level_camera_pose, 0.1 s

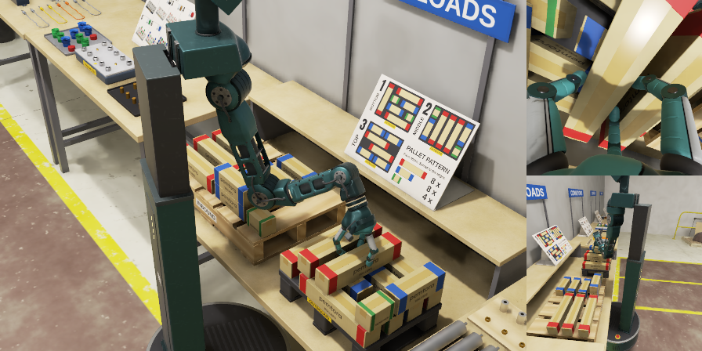R 263 1300 1507, 0 100 -2, -58 2 82, 68, tips 0 -54 153, 32 18 152, -32 18 151. Base. Camera 1520, 0 56 83, 100 1 0
R566825627500600498442502582068t500500500i500500500m500500500 B500500500

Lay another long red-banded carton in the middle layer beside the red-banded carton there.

R566823627500600498442502581072t500499500i503501500m497502500
